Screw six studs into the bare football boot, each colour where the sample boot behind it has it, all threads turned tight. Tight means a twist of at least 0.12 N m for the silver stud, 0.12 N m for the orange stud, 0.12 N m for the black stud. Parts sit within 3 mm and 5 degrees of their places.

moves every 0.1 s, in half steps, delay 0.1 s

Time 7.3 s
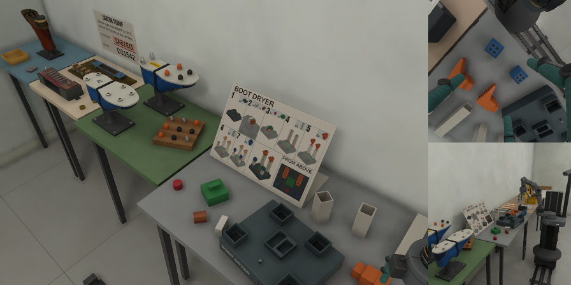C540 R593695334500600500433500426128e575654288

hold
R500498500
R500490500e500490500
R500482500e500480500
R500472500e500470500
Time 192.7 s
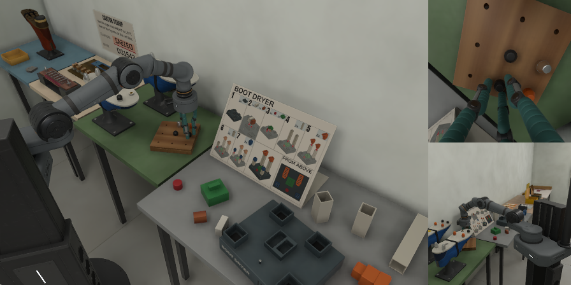C540 R461738549500600500424500565026e419644513

hold
hold
R500500500500500500495
hold
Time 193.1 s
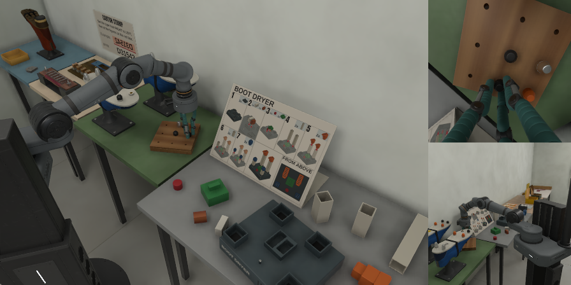C540 R461738549500600500424500565022e419644513

hold
R500488500
R498472500500496500500
R490454502500480500500
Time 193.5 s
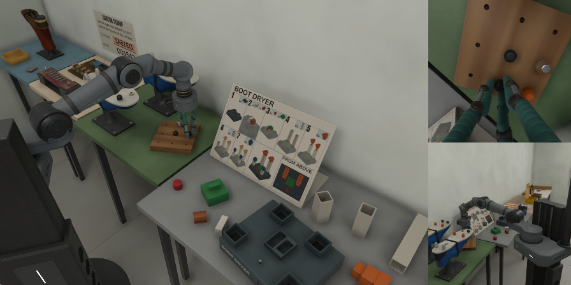C540 R461737549500600500424500564022e419643513

R480442504500460500500
R465428507500442502500
R453418507498430502500e467438490
R445412509498424500500e461438489
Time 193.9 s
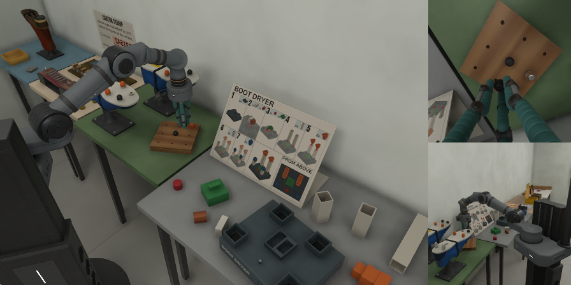C540 R455723550500600501406500535022e415633511

R443410509498424502500
R443408509498426502500
R443408511498426502500
R441408512498424502500
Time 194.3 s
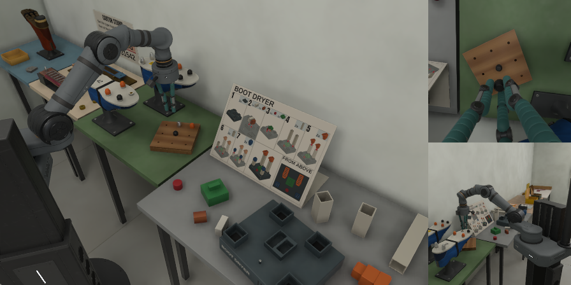C540 R443703552501600501402501479022e406619508

R441410512498424502500
R435414513498424502500
R427424514498424500500
R414442517498424500500
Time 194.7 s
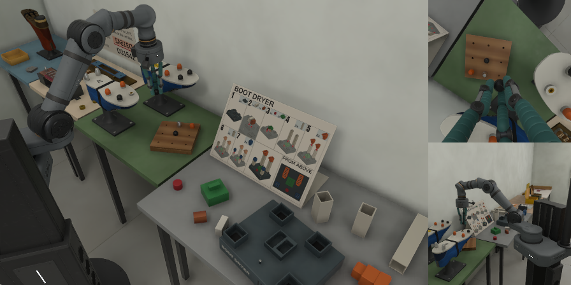C540 R430684554500600501429501430022e396608506

R406460519498424500500
R412480517498424502500
R427494514498428502500
R445500511498436502500e479496498
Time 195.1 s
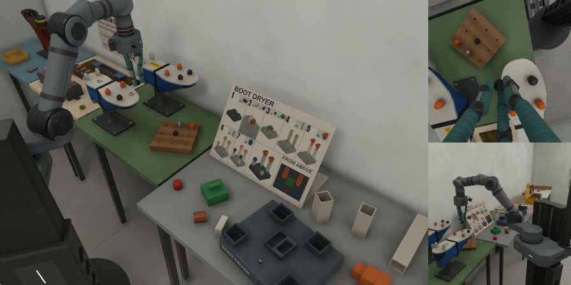C540 R411677558500600500479500402022e385601505

R461500508498450502500
R480500504500472502500
hold
hold
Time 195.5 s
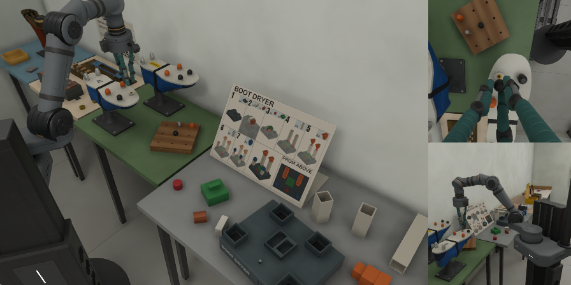C540 R404677559500600500509500400022e381600505

R502500500500500500500
hold
R500502500500498500500
R498508500500486500500
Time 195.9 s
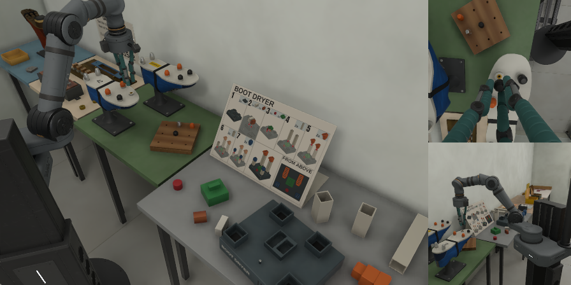C540 R404677559500600500510500400022e382601505

R500516500500472500500
R500524500500466500500
R500528500500466500500
R500528502500464500500
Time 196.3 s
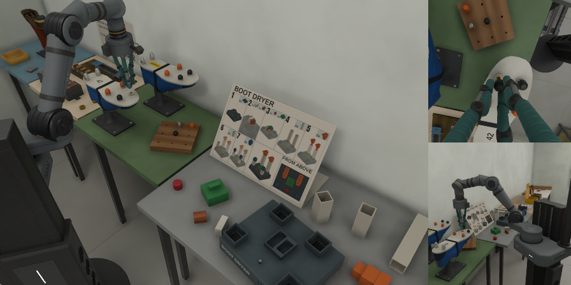C540 R404681559500600500529500404022e382601505

R500526502500468500500
R500522500500480500500
R500518498
R500512500
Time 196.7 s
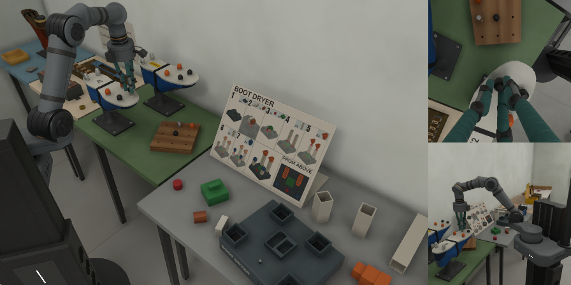C540 R404686559500600499547500412022e382602506

R500506500
R500502500
hold
hold
R500502500500536500500
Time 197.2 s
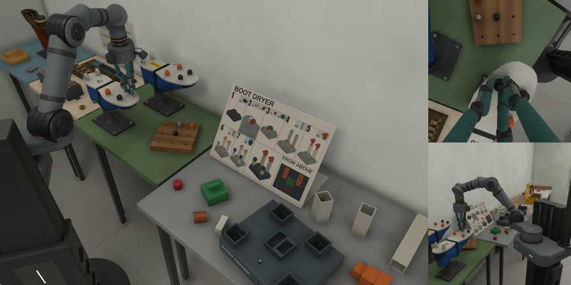C540 R404687559500600500547500412022e383603506

R500502500500574500500
R500502500500596498500
R500502500500604498500e501502496
R500502500500608498500
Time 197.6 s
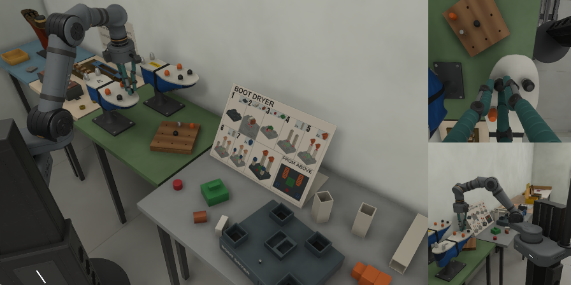C540 R404687559500600500494500400022e382602506

R500502500500610500500
R500502500500610498500
R500502500500610498500
R500502500500608498500
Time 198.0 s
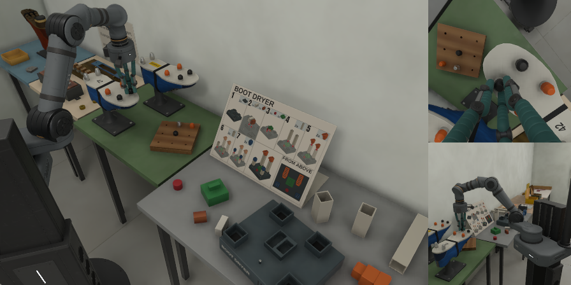C540 R404687559500600500423500436022e383602506

R500502500500608498500
R500502500500608498500
R500502500500608498500e500502498
R500502500500608500500
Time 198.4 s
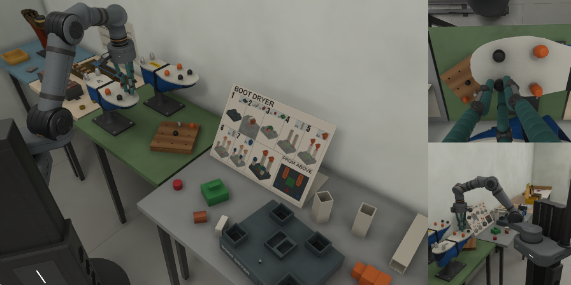C540 R404687559500600500401500512022e382601506

R500502500500608500500
R500502500500610498500
R500502500500610498500
R500502500500608498500
